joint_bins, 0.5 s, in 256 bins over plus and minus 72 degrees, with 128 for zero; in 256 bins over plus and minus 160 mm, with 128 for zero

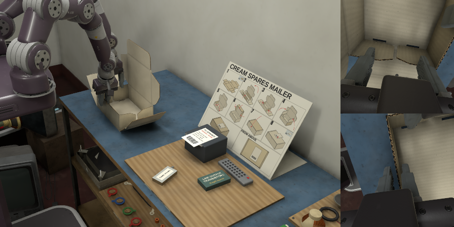R joints -27 32 62 64 52 20 -109, 391 50 829, 1 31 -95, 100 -5 -1, 19. L joints -9 52 18 89 -2 20 -82, 471 126 846, 1 1 -100, -100 4 -1, 77. Torso joints 769. Base. Camera -222 -1404 1673, 48 72 -50, 84 -55 1

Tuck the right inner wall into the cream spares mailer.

153 108 119 153 120 142 151 53 128 128 128 128 128 128 128 206 128 128 128 128
